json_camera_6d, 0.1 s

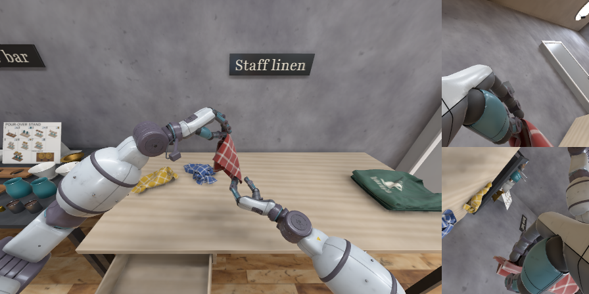R 94 154 656, -18 -64 75, -98 9 -16, 24, tips 21 36 153, 30 81 155, 6 80 155. L 13 -55 549, 66 28 69, -47 88 9, 0, tips 22 -52 151, 31 -69 155, 5 -64 153. Base. Head 0 29. Camera 1474, 0 -88 -48
{"right": {"position": [0.094, 0.154, 0.656], "rotation": [-0.031, 0.762, 0.647, -0.984, 0.091, -0.155], "gripper": 0.024, "thumb": [0.021, 0.036, 0.153], "index": [0.030, 0.081, 0.155], "middle": [0.006, 0.080, 0.155]}, "left": {"position": [0.013, -0.055, 0.549], "rotation": [0.582, 0.390, -0.714, -0.472, 0.876, 0.094], "gripper": 0.000, "thumb": [0.022, -0.052, 0.151], "index": [0.031, -0.069, 0.155], "middle": [0.005, -0.064, 0.153]}, "base": [0.000, 0.000, 0.000], "head": [-0.001, 0.500]}

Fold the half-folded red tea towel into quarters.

{"right": {"position": [0.093, 0.152, 0.661], "rotation": [-0.031, 0.763, 0.646, -0.984, 0.092, -0.155], "gripper": 0.025, "thumb": [0.021, 0.036, 0.154], "index": [0.030, 0.081, 0.155], "middle": [0.006, 0.081, 0.155]}, "left": {"position": [0.013, -0.055, 0.549], "rotation": [0.581, 0.392, -0.713, -0.473, 0.876, 0.095], "gripper": 0.000, "thumb": [0.026, -0.085, 0.135], "index": [0.028, -0.041, 0.142], "middle": [0.006, -0.055, 0.148]}, "base": [0.000, 0.000, 0.000], "head": [-0.001, 0.500]}
